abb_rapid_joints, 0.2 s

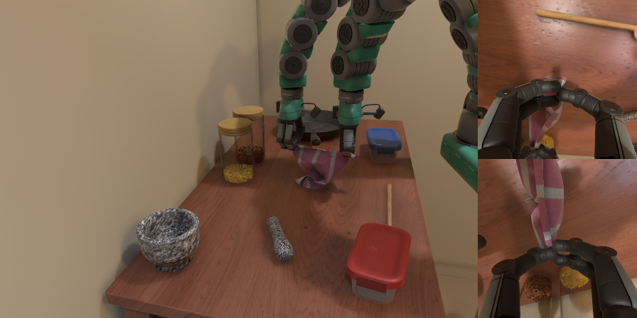R joints -4 10 0 25 1 17 -57, 590 -170 112, 0 0 -100, 49 87 0, 0, tips 0 -8 129, 12 2 130, -12 1 130. L joints -53 8 18 26 -40 18 -37, 447 -117 114, 0 -1 -100, 16 99 0, 0, tips 0 8 129, 12 -3 130, -12 -4 130. Camera 607 798 520, 13 -90 -41, -99 -11 -6
T_ROB_R: MoveAbsJ [-4.3,10.4,-0.4,24.7,1.0,16.7,-56.5], vmax, fine, tool0;
T_ROB_R: g_MoveTo 0.0;
T_ROB_R: Set_thumb [0.0,-8.0,129.1];
T_ROB_R: Set_index [11.5,1.7,130.3];
T_ROB_R: Set_middle [-11.5,1.2,130.0];
T_ROB_L: MoveAbsJ [-52.7,8.5,17.6,25.6,-39.8,18.1,-37.4], vmax, fine, tool0;
T_ROB_L: g_MoveTo 0.0;
T_ROB_L: Set_thumb [0.0,8.2,129.3];
T_ROB_L: Set_index [11.5,-3.4,129.8];
T_ROB_L: Set_middle [-11.5,-3.9,130.0];

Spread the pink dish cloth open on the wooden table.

T_ROB_R: MoveAbsJ [-1.8,9.3,0.5,24.8,-1.1,17.6,-59.0], vmax, fine, tool0;
T_ROB_R: g_MoveTo 0.3;
T_ROB_R: Set_thumb [0.0,-2.2,125.6];
T_ROB_R: Set_index [11.5,-3.5,127.2];
T_ROB_R: Set_middle [-11.5,-3.5,127.1];
T_ROB_L: MoveAbsJ [-57.7,8.3,18.5,24.1,-38.9,20.0,-42.4], vmax, fine, tool0;
T_ROB_L: Set_thumb [0.0,1.9,125.4];
T_ROB_L: Set_index [11.5,0.8,127.7];
T_ROB_L: Set_middle [-11.5,1.0,127.2];
